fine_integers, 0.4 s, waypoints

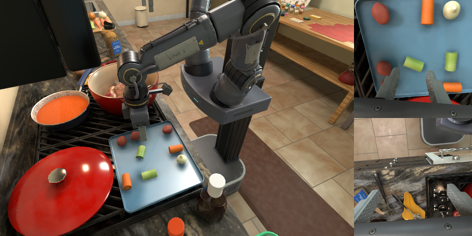R 266 -345 302, 0 0 -100, 0 100 0, 110. L 502 294 107, 0 0 -100, 18 98 0, 43. Base. Camera 575 742 575, -29 -67 -68, -92 40 0
26606,-34540,30176,-12,-31397,19,11000,50158,29363,10701,-2833,-31266,17,4324,0,0,0

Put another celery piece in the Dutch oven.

26612,-34555,30173,-13,-31398,51,11000,52011,38722,6261,-1069,-31406,-21,4324,11,11,1
